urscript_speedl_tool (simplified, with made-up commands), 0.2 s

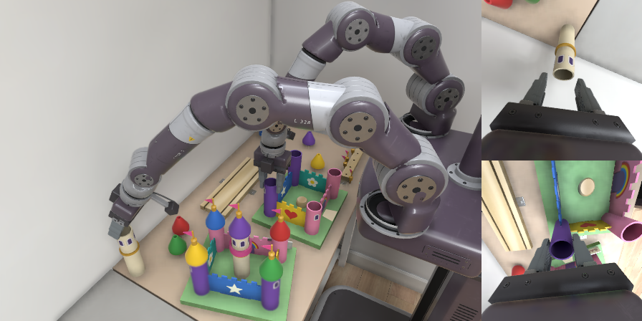R 68 647 756, -1 100 0, 89 1 -46, 42. L -310 598 569, -47 87 14, -29 0 -96, 55. Base. Camera 784, -2 59 81, 100 3 0

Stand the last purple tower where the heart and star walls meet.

right: speedl(in_tool([0.003, 0.001, 0.022, 0.00, 0.00, 0.00]), a=5)
right: rq_move(148)
left: speedl(in_tool([0.000, 0.000, 0.000, 0.00, 0.00, 0.00]), a=5)
left: rq_move(106)
set_base([0.000, 0.000, 0.00])
